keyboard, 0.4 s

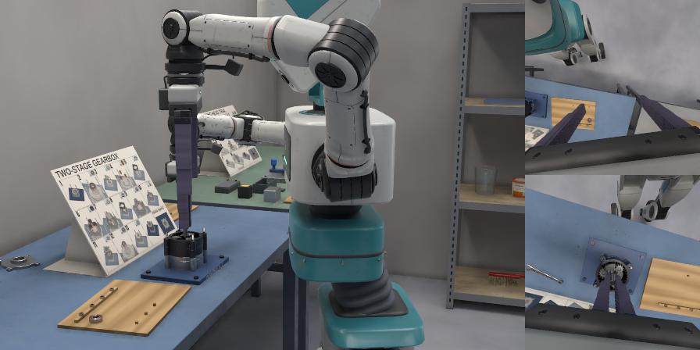R -198 475 1729, 0 100 0, -19 0 -98, 11. L -131 249 1197, 0 100 0, 2 0 -100, 128. Base. Camera 1450, 0 20 98, 100 0 0

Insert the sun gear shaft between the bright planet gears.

R> f5 z15
